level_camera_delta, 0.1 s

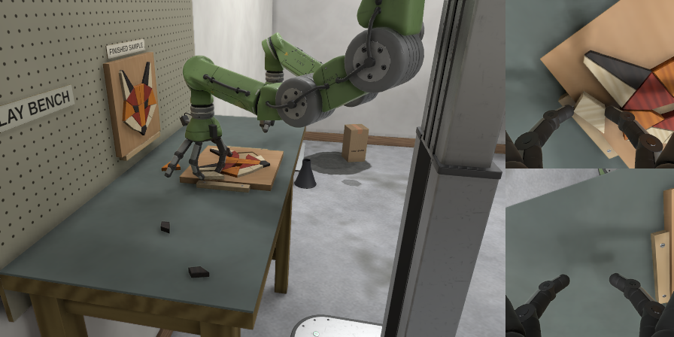R 71 384 1268, 0 100 0, -44 0 -90, 126, tips 18 -103 129, 18 104 128, -18 31 147, -18 -33 147. L -126 415 953, 0 100 0, 72 0 70, 126, tips 18 103 128, 18 -103 128, -18 -26 147, -18 26 147. Base. Camera 449, 0 39 92, 100 0 0

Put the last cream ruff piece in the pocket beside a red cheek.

Ri500500500m500501500r500500500 L500492500501499500500t500500500i500500500m500506499r500493498 B500500500
